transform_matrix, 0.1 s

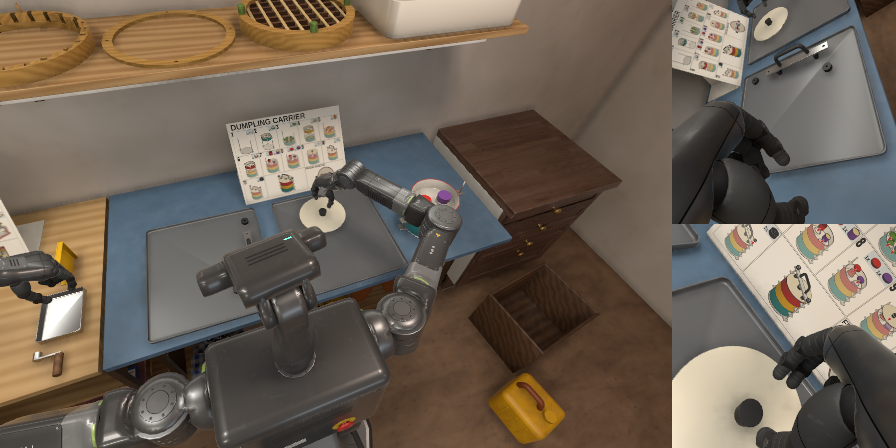R 602 -268 88, 1 0 -100, 93 37 1, 44, tips 15 17 124, 24 76 125, 6 77 125, -10 40 66, -21 39 60. L 369 446 271, 0 0 -100, -34 94 0, 18, tips 15 -23 124, 15 -70 125, 6 -44 74, -10 -40 66, -22 -40 59. Base. Camera -168 30 985, 57 -26 -78, -36 -93 5
right matrix: -0.370 0.929 0.007 0.602 0.929 0.370 -0.003 -0.268 -0.005 0.005 -1.000 0.088; gripper: 0.044; thumb: 0.015 0.017 0.124; index: 0.024 0.076 0.125; middle: 0.006 0.077 0.125; ring: -0.010 0.040 0.066; little: -0.021 0.039 0.060
left matrix: -0.940 -0.340 0.001 0.369 -0.340 0.940 0.000 0.446 -0.001 0.000 -1.000 0.271; gripper: 0.018; thumb: 0.015 -0.023 0.124; index: 0.015 -0.070 0.125; middle: 0.006 -0.044 0.074; ring: -0.010 -0.040 0.066; little: -0.022 -0.040 0.059
base: 0.000 0.000 0.000

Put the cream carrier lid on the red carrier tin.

right matrix: -0.370 0.929 0.006 0.602 0.929 0.370 -0.003 -0.268 -0.005 0.004 -1.000 0.060
left matrix: -0.940 -0.340 0.002 0.369 -0.340 0.940 0.002 0.446 -0.002 0.001 -1.000 0.271; thumb: 0.015 -0.023 0.125; middle: 0.006 -0.043 0.074; little: -0.021 -0.040 0.059
